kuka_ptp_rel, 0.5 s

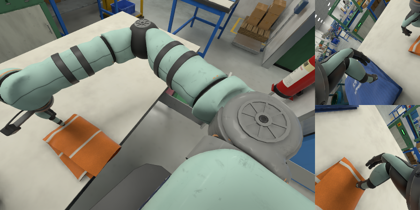R joints 95 31 -81 97 91 -93 101, 490 25 871, -22 -13 -97, 94 25 -24, 54, tips 13 6 105, 18 73 105, 3 73 105. L joints 51 74 -18 139 105 -119 105, 431 241 1002, 0 0 -100, -100 0 0, 40, tips 13 -13 104, 18 -65 105, 3 -66 105. Torso joints 199. Base. Head -43 49. Camera 142 -52 1306, 34 -45 -83, -67 -73 13

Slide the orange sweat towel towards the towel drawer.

R: PTP_REL {A1 -0.72, A2 0.08, A3 -0.53, A4 1.26, A5 -1.78, A6 0.38, A7 1.29}
R: GRIP(56.6)
R: SET_thumb({thumb_x -0.2, thumb_y -1.9, thumb_z -0.2})
R: SET_index({index_x 0.0, index_y 0.9, index_z 0.0})
R: SET_middle({middle_x 0.0, middle_y 0.9, middle_z 0.0})
L: GRIP(40.0)
